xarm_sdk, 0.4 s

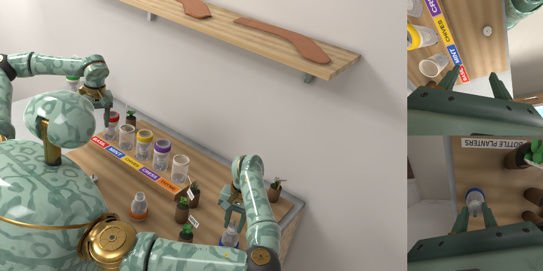R 482 -337 103, 0 0 -100, -26 97 0, 30. L 461 250 181, 0 0 -100, -87 50 -1, 68. Base. Camera -328 -684 929, 72 45 -52, 60 -79 15
right.set_servo_cartesian([482.1, -337.2, 103.1, 180.0, 0.0, -165.1])
right.set_gripper_position(233)
left.set_servo_cartesian([461.1, 249.8, 181.1, -179.7, 0.0, -119.9])
left.set_gripper_position(526)
base.move(0.0, 0.0, 0.0)

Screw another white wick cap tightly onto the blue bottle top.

right.set_servo_cartesian([482.7, -337.3, 121.5, 180.0, 0.0, -159.8])
right.set_gripper_position(193)
left.set_servo_cartesian([459.7, 239.8, 196.7, -175.9, -6.3, -120.1])
base.move(0.1, 0.1, 0.0)
